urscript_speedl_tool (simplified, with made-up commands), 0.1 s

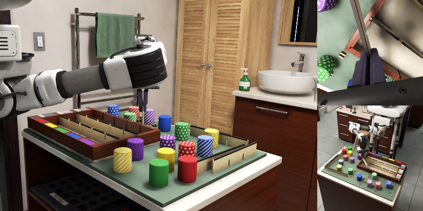R -49 257 1116, 0 100 1, -100 0 -7, 3. Base. Camera 405, 1 22 98, 100 -3 0

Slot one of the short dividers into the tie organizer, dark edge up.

speedl(in_tool([0.020, 0.085, 0.001, 0.02, -0.01, 0.74]), a=5)
rq_move(254)
set_base([0.000, 0.000, 0.00])
